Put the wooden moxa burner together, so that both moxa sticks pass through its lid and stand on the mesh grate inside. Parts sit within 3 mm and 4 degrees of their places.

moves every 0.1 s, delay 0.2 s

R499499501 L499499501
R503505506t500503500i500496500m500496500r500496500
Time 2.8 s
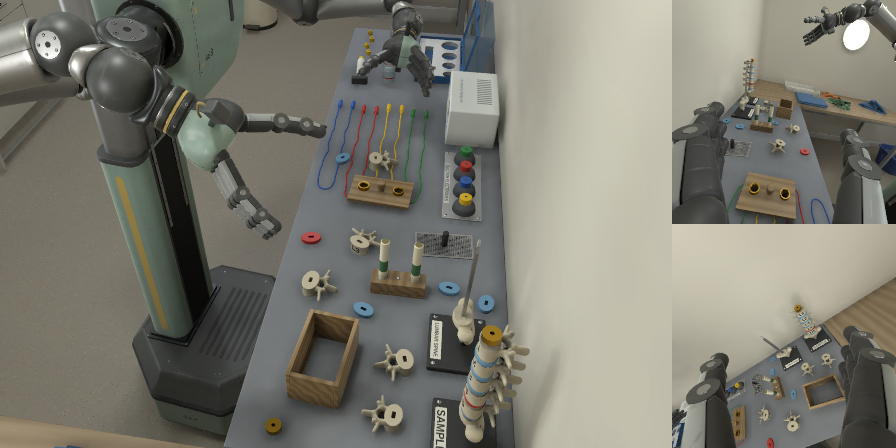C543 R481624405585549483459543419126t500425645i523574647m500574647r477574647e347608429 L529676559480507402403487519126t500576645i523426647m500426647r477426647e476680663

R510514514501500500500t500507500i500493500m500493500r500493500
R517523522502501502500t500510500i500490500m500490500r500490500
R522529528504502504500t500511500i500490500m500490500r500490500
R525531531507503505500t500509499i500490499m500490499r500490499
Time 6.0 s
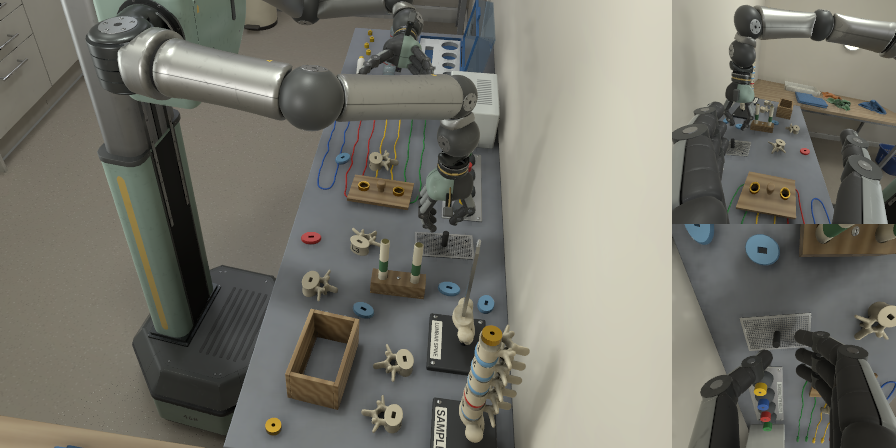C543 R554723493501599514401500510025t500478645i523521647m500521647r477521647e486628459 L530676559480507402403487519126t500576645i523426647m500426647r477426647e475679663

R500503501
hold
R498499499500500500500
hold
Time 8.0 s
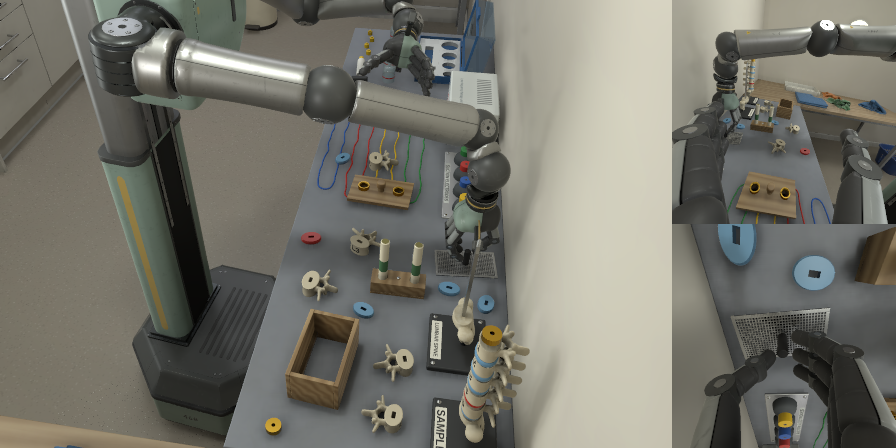C543 R567735482500599514400499507016t500483645i523516647m500516647r477516647e491642483 L530676559480507402403487519126t500576645i523426647m500426647r477426647e475680663

Rt500505500i500495500m500495500r500495500
Rt500500499i500495500m500499500r500495500
Ri500495500m500500499r500495500
Ri500495500r500495500
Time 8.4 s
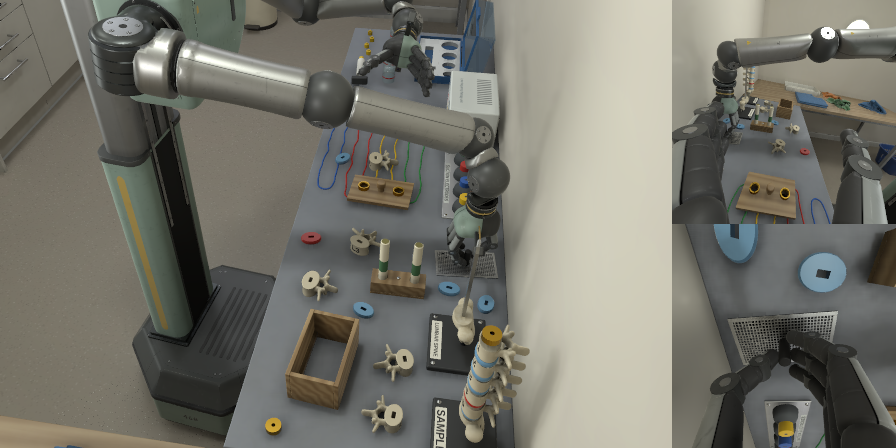C543 R567737482501599514400500507010t500486646i523511647m500514648r477511647e491644484 L529676559480507402403487519126t500576645i523426647m500426647r477426647e475680663

Rt500501500i500497500m500498499r500497500
Rt500504499i500499499m500496499r500499499
hold
hold
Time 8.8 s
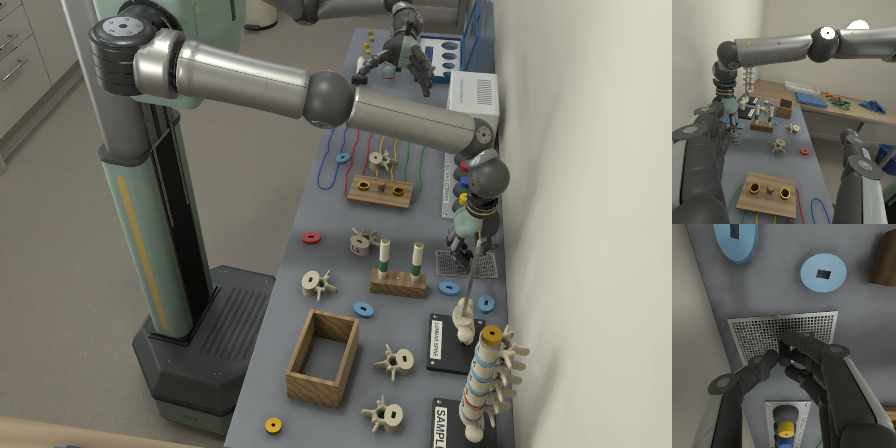C543 R567737482501599514400500507010t500486645i523507646m500514647r477507646e491644484 L529676559480507402403487519126t500576645i523426647m500426647r477426647e475680663

hold
hold
R496498500
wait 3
R497496500
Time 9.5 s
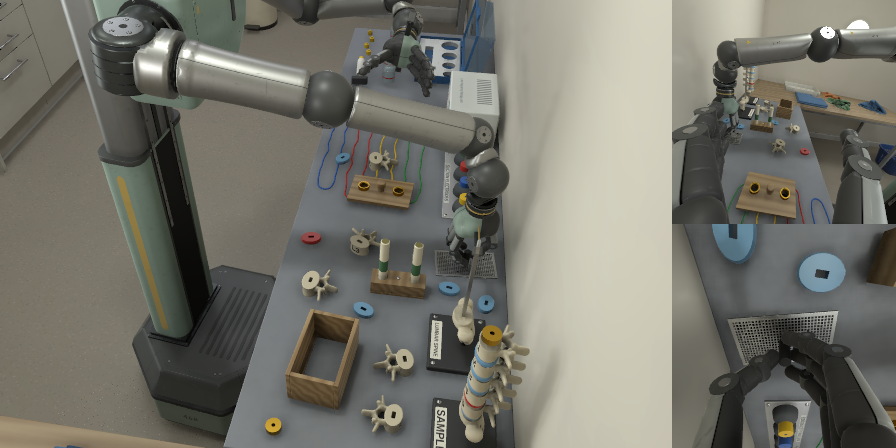C543 R567737482501599514400500507010t500486645i523507646m500514647r477507646e491644484 L529676559480507402403487519126t500576645i523426647m500426647r477426647e475680663

R497493500t500504499m500496499e501494496
R497489499
R496483499m500495499
R495470499i500499500r500499500
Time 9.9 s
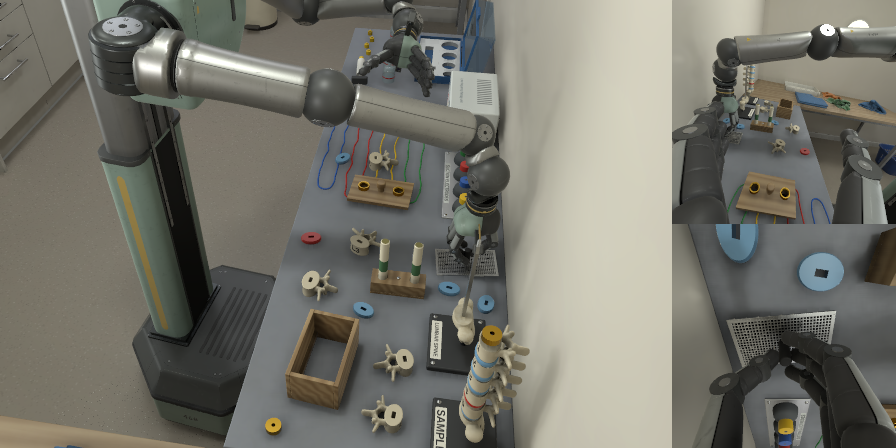C543 R567735482501599514400500507010t500487645i523507646m500515647r477507646e491641482 L529676559480507402403487519126t500576645i523426647m500426647r477426647e475680663

R493459499500498500500t500504498m500494498
R490450497500494500500t500505498
R485448495500491501500
R480448490500488501500t500505498i500499499m500493497r500499499
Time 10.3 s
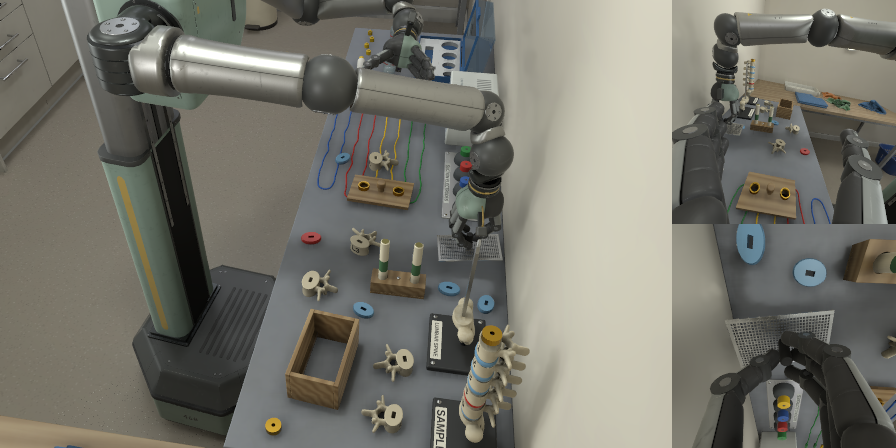C543 R565719482501599514400500503009t500487645i523506646m500515647r477506646e491628473 L530676559480507402403487519126t500576645i523426647m500426647r477426647e475680663

R475453487501485502500
R471456483501483502500e484461473
R467461480500482502500m500493498
R463465475500481502500
